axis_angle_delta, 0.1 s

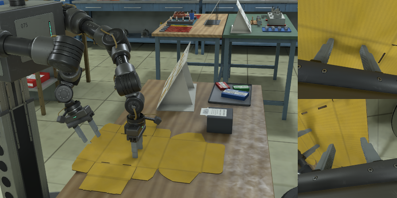R 396 -58 63, 45 10 -89, -87 -19 -46, 58. L 580 -7 15, 1 0 -100, 21 -98 0, 60. Base. Camera 1185 -1060 726, -43 82 -37, 89 45 -3

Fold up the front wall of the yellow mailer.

right position: -1.7 -0.4 -2.6; rotation: -0.29 0.95 -0.13 1.3
left position: -0.1 0.0 -0.6; rotation: -0.36 0.92 0.14 0.1; gripper: 6.0
